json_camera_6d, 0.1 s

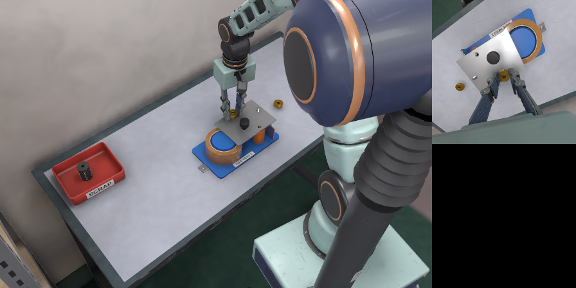R 48 -95 1253, 0 64 77, -90 34 -28, 27. Base. Camera 997, 0 -64 -77
{"arm": {"position": [0.048, -0.095, 1.253], "rotation": [0.444, 0.690, -0.571, -0.896, 0.344, -0.281], "gripper": 0.027}, "base": [0.000, 0.000, 0.000]}

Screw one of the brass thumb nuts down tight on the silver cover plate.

{"arm": {"position": [0.048, -0.095, 1.253], "rotation": [-0.052, 0.772, -0.633, -0.999, -0.036, 0.038], "gripper": 0.017}, "base": [0.000, 0.000, 0.000]}
